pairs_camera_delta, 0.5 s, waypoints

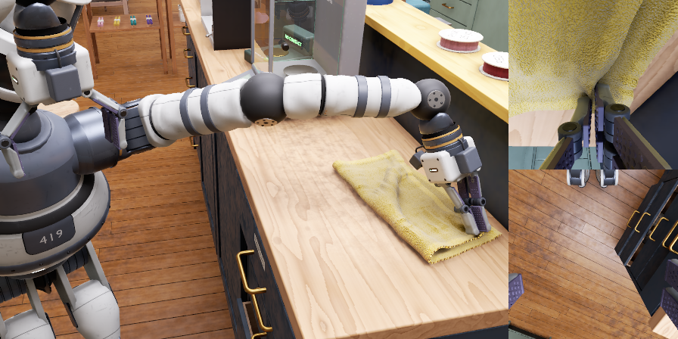R -244 -15 674, 0 85 52, 77 -33 54, 120. L 379 94 882, 38 91 14, 81 -41 42, 2. Camera 1469, 0 -85 -52

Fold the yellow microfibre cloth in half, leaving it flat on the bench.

R: position x=+0 y=-1 z=+0 grip=+1 | L: position x=+22 y=-15 z=-2 rotation rx=-2.2 ry=+2.6 rz=-5.0 grip=-1
